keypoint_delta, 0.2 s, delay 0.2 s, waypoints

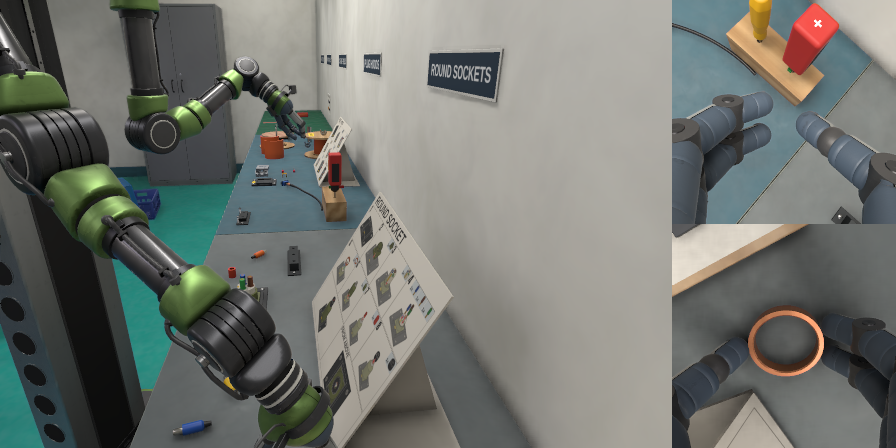R -50 514 382, 0 100 0, -97 0 24, 47, tips 0 -32 146, 12 32 147, -12 32 147. L -120 229 1348, 45 83 34, 68 -7 -73, 15, tips 0 17 146, 12 -16 147, -12 -15 147. Base. Camera 531, 0 37 93, 100 0 0

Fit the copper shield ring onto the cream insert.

R499501501486499502520500493t500504500i500496499m500496499 L500500500504500496498500503t500501500i500501500m500501499 B500500500
